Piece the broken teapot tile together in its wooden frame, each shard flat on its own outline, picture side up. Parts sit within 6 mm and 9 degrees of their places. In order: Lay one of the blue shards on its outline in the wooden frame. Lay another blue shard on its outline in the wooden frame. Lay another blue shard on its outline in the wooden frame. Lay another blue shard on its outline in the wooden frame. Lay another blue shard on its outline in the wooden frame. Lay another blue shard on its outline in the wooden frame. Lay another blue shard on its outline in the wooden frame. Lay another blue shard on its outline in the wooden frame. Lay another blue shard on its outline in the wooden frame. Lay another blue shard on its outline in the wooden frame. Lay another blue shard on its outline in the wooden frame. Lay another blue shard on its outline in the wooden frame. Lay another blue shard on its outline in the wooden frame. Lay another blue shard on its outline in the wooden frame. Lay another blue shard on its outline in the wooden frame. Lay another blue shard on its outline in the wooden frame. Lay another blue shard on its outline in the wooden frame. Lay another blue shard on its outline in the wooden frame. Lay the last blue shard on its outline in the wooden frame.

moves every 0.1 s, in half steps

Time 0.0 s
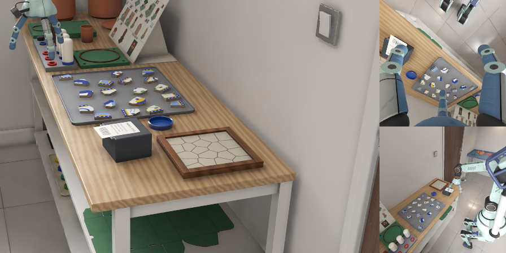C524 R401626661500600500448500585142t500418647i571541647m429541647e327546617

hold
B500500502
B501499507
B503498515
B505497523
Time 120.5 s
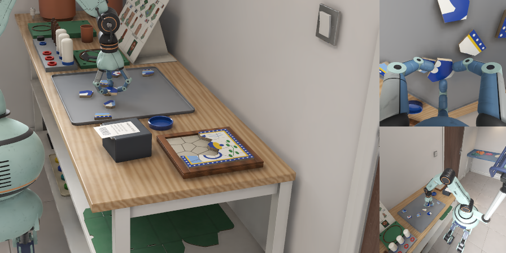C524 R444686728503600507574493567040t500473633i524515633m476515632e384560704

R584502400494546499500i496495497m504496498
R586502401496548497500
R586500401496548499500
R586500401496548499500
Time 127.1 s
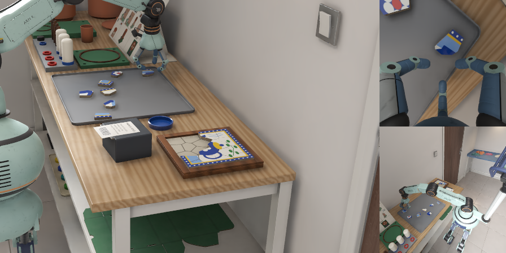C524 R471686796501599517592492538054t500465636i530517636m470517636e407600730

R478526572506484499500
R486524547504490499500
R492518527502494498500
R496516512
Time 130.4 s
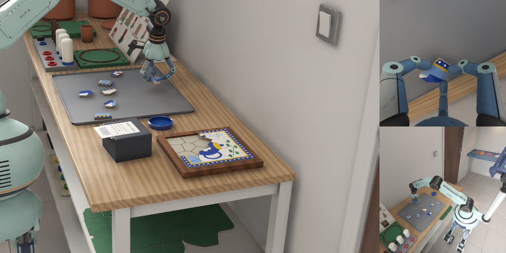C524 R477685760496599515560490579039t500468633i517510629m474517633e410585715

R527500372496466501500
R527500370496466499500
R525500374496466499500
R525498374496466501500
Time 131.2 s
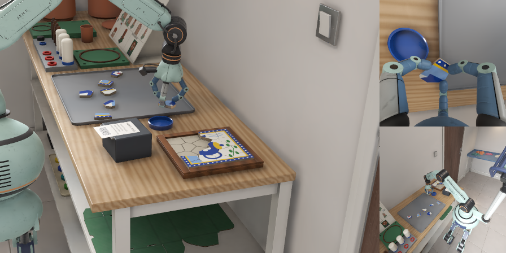C524 R489685703489599508513493599039t500468633i517510629m474517633e419581691

R527500372498466502500
R525500374498466502500
R527500374500466502500
R527500370500466502500
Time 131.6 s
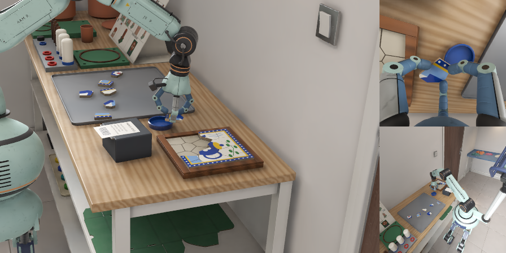C524 R494685678486599505490494599039t500467634i517510629m474517633e425584677

R525500372499466504500
R525500376499466504500
R527502376500466502500
R523506390500470502500
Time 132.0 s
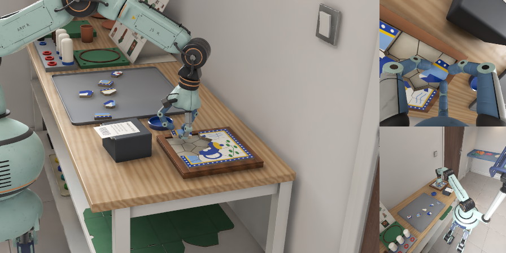C524 R500685647482598501462492592039t500467634i517510629m474517633e431592662

R518510412500476502500
R514510437500484502500
R510508459500490502500
R505506478500494500500
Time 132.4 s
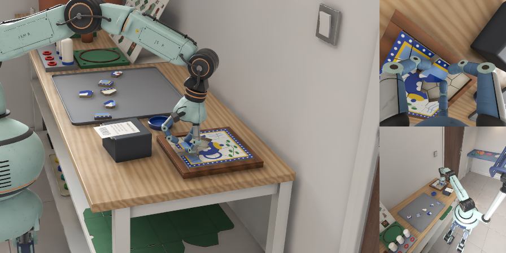C524 R503687632480598499450490586039t500467634i517510629m474517633e435600653

hold
hold
hold
hold
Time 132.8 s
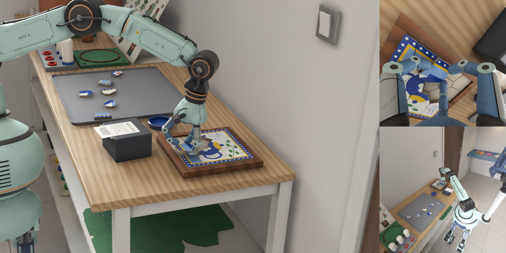C524 R503688631480598499449491585039t500467634i517510629m474517633e435600653

R502504502500504500500
R506508503502510502500
R504512503
R502512500
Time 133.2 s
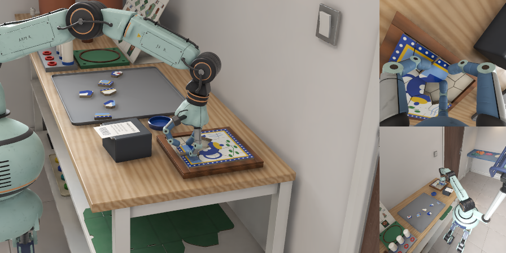C524 R504689631479598501453489588039t500467634i517510629m474517633e436603652

R500508500m505491496
R500504500
hold
R500502500
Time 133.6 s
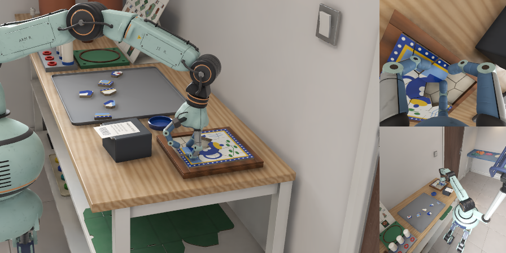C524 R504690631479598501453489588039t500467634i517510629m474517633e436603652

hold
hold
R500500500t500504498m505494497
R498498500t500501499m501498499
R498496500t500499501i501501500m499501500
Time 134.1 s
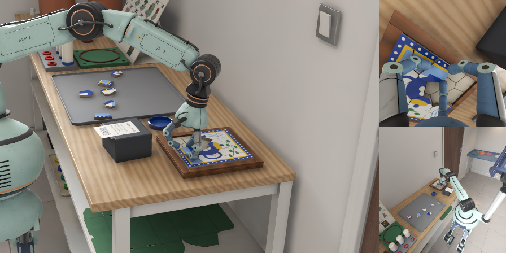C524 R504690631479598501453490588040t500467634i517510629m474517633e436603652

R500492500t500497504i503502500m497502503
R502488500t500496505i504502500m496502504
R500486502t500499502i510506505m498501503
R494486511t500501498i510505505m499499500
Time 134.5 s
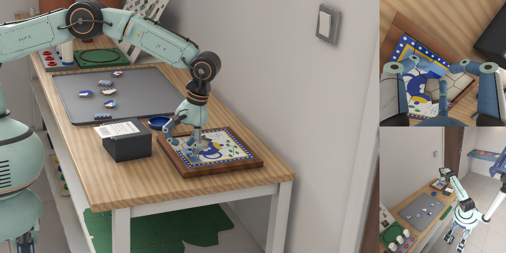C524 R504688631479598501453489588048t500464638i521512630m470519636e436602652

R488488527i508505505
R481488550t500501498i505503503
R472488573
R463492598
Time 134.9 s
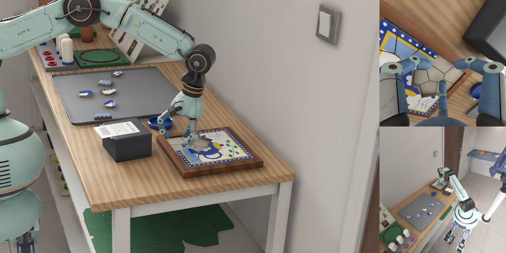C524 R500685641480598501453490588052t500466635i529517635m470517635e432594659

R454496617t500500501
R451498625
R451498623
R454500621
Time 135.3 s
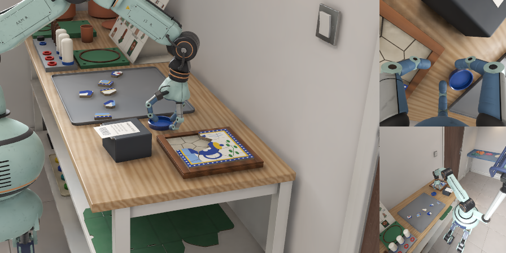C524 R489685668480598500453490588053t500466636i529517636m470517635e425583675

R454500621
R451500623504498499500
R452500621506496497500
R452500621507494495500
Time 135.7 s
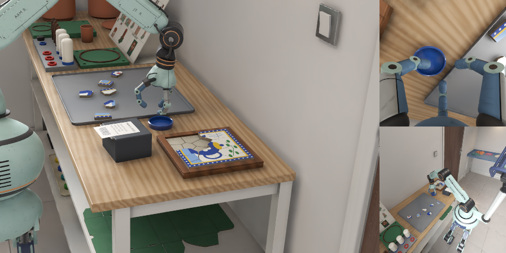C524 R479685695481598502451489587053t500466636i529517636m470517635e417577690

R451500623507492495500
R452500621507492495500
R451498623509492493500
R454498621509492493500
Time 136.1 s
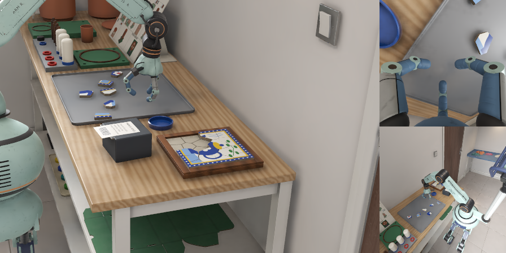C524 R468685722486599505446488583053t500466636i529517636m470517635e407573702

R451500623509492493500
R452500621509492491500
R452500619509492491500
R451500623509490491500
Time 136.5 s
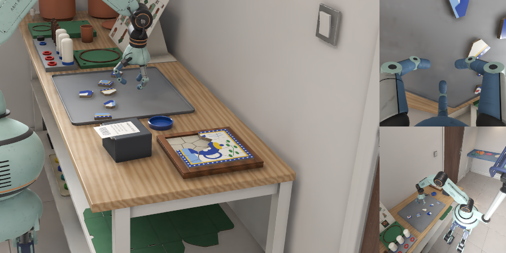C524 R458685749492599510440487579053t500466636i529517636m470517635e398572712

R453500623509490491500
R454500621509490491500
R452502621509490491500
R452506617510490489500
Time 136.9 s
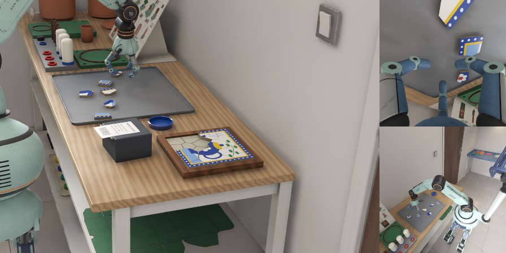C524 R447685776498599516433487573053t500466636i529517636m470517635e391575721

R455512613508490489500
R463522594507492491500
R475528569507494493500
R484524542
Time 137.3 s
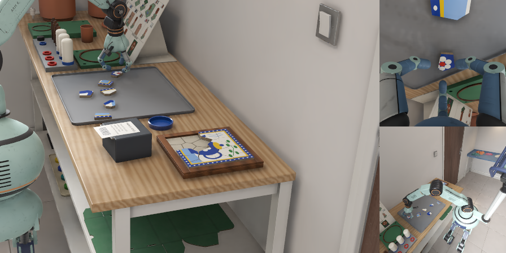C524 R439689797504598520428489568053t500466636i529517636m470517635e387581730

R491518523502498498500
R497508510
hold
hold
hold
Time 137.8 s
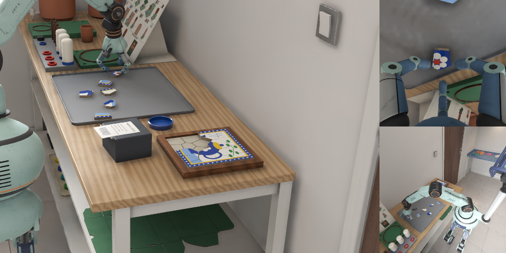C524 R438692800504598521427489567053t500466636i529517636m470517635e386583732

R502502498t500502498m501499500
R502506498t500501499i499499500
R502510498t500501498i498499497m502499497
R500512500t500499500i499500500m501500500
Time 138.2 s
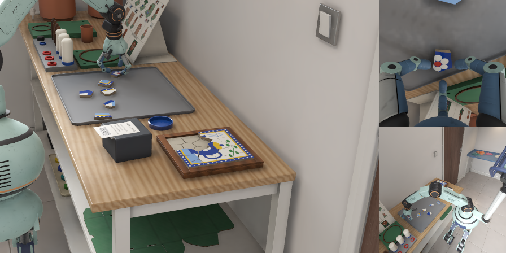C524 R438693800504598521427489567049t500467634i528516634m472516634e387583732

R500510500
R500506500t500501499i500500499m500500499
Rt500501500i499499499m501499499
hold
R500500500i500499499m501499499
hold
Rt500504498i497498499m503498499
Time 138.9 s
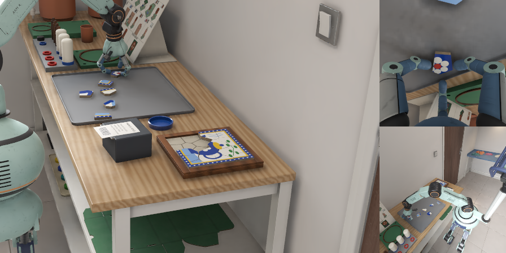C524 R438694800504598521427489567048t500467634i528515633m473516633e387584732

Rt500502499i499500499m501499499
Rt500503498i496498498m503498498
Rt500502500i495498500m504498500
Rt500508500
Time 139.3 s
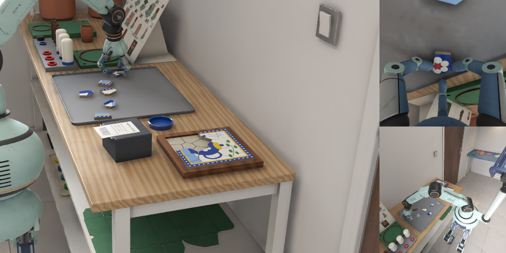C524 R438694800504598521427489567040t500471633i523514632m476514632e387584732

Rt500507500i496498501m503498501
Rt500501499i500499500m504498500
Rt500501498i497496497m502499499
Rt500503497i494494495m504498497
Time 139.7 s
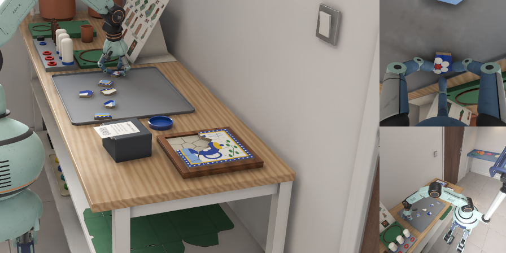C524 R438694800504598521427488567036t500473633i523514633m480512632e387584732

Rt500505497i493494495m504498497
Rt500506497i493494496
R500496500m503498499
R500492500
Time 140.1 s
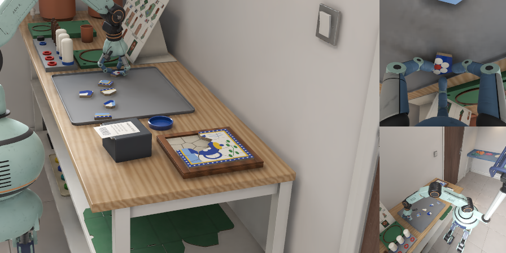C524 R438694800504598521427488567032t500473633i521516632m484510629e387584732

R500488500i495492497
R500484498
R503482490
R511480477
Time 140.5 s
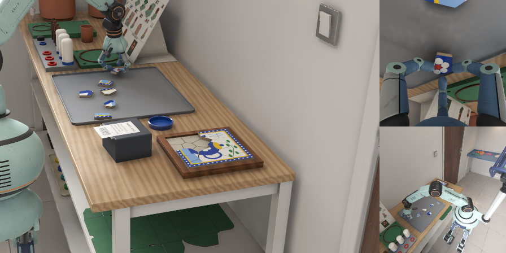C524 R439690798504598521427488567031t500473633i521516633m484509629e386582731

R522476457500504500500
R533474436500506500500
R544480411500506500500
R552490396498506502500
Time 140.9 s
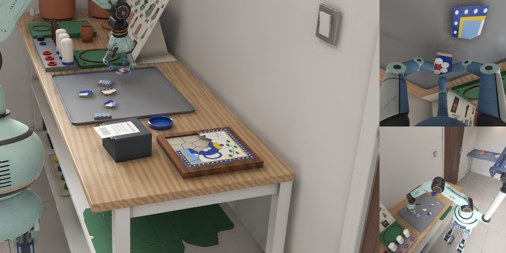C524 R447686782505598521430488570031t500473633i521516633m484509629e388576724

R557496389498508502500i496491496
R560498387498508500500
R560498385498508498500
R558500387500510500500
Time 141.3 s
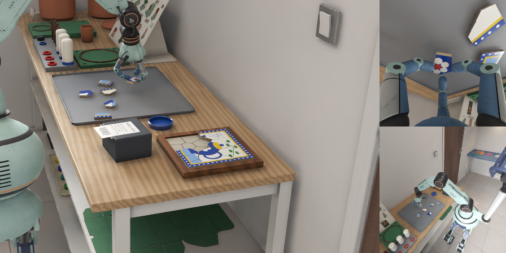C524 R460685757506598521434489574032t500473633i521515633m484509629e393571714

R557502389500510500500
R558502387498508500500
R558500387498508500500
R558500387498508500500
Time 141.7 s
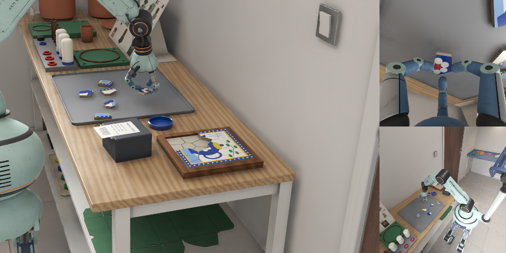C524 R473685732507598520439488579032t500473633i521515633m484509629e401569704

R558500387498508500500
R557500389498508500500
R558500387498508500500
R560500387498508500500
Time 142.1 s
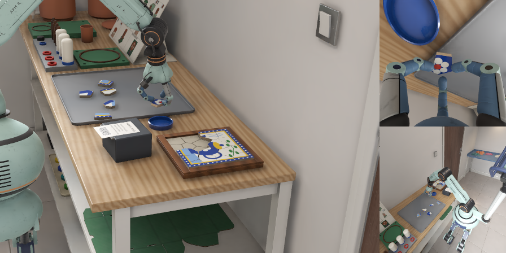C524 R485685707508598519444488582032t500473633i521515633m484509629e409571693

R557500389498510498500
R557500389498510498500
R558500387500508500500
R560500385500508500500
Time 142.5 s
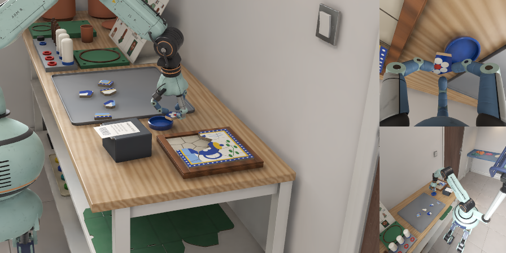C524 R498685682509598519450488586032t500473633i521515633m484509629e418575680

R560500387498508498500i496491496
R557500389498508498500
R555502388500508500500
R555504390500508500500
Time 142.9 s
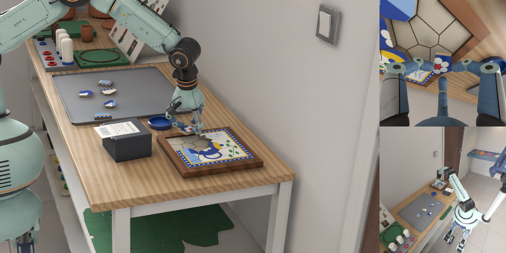C524 R511686657511598518455488588032t500473633i522514633m484509629e427584665

R546508409498508498500
R535510432498506498500
R524508455
R516508472500502500500
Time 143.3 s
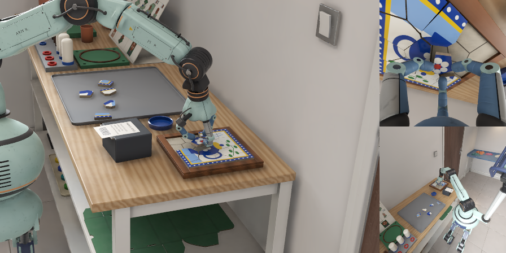C524 R517687644512598518458489590032t500473633i522514633m484509629e432594655

hold
R500502498
hold
hold
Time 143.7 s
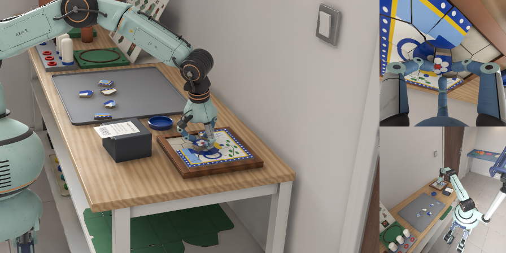C524 R518688642512598518458489590032t500473633i522514633m484509629e433595654

R498502500501496496500
R496506497501494494500
R496510497501496496500
R498512500
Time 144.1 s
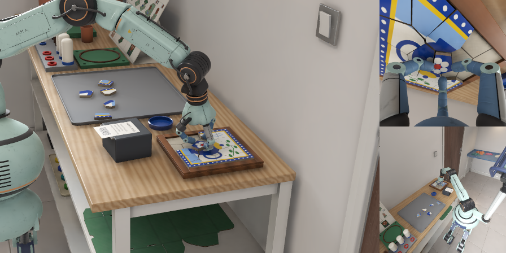C524 R518690642514597518455490589032t500473633i522514633m484509629e432594654

R500510500
R500506500
hold
hold
Rt500503499i497496498
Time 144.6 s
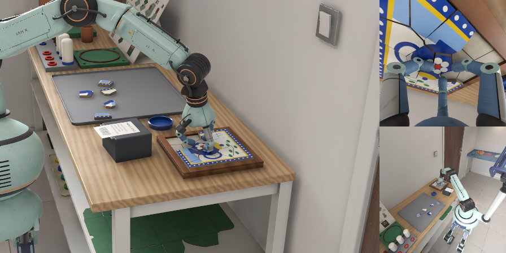C524 R518691642514597518455490589032t500473633i522514633m484509629e432595654

R500498500t500500501i499500500
R500496500t500498500i502501500m498501500
R500494500t500495500i504502500m496502500
R500488500t500493500i507503502m490506502
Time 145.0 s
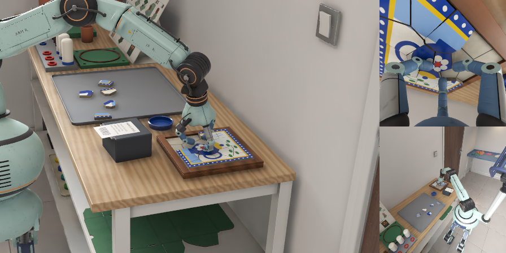C524 R518690642514597518455490589037t500470633i524515633m482510629e432594654

R500486502t500496500i505502501m490506503
R494486511500504502500m492505503
R487488524500510502500m495503503
R476490545499520504500
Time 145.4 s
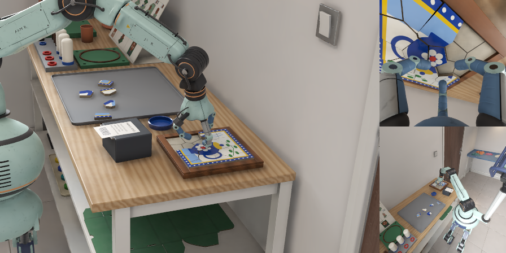C524 R516687646514597517460489591049t500467633i528517634m473516633e430591656

R461492565501530508500
R446494584500540512500
R434496598500548512500
R426498599500550512500
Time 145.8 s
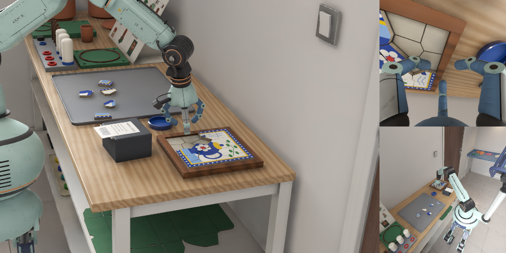C524 R505686662512598514487487598050t500467633i528517634m472516634e423580669

R421498596500550512500
R419500592498550512500
R416500588498550512500
R412500587498552512500
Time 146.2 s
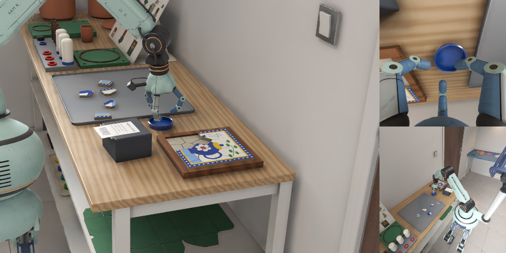C524 R485686685508599509531489594050t500467633i528517634m472516634e412570682

R410500585499552510500
R410500581499552510500
R407500580497552510500
R407500578497550510500
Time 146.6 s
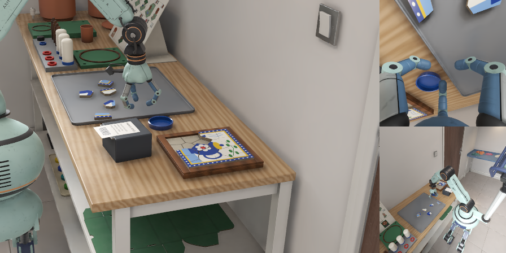C524 R464685703504600504565494575050t500467633i528517634m472516634e399564693

R403498580497552508500
R405498578495552507500
R405500580495554507500
R407502578495552505500
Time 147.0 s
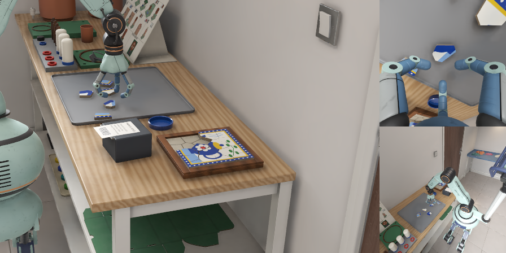C524 R446685718501600499587499549050t500467633i528517634m472516634e386560702

R405502578495552505500
R409506579495550505500
R415512577495550505500
R433520566496540503500
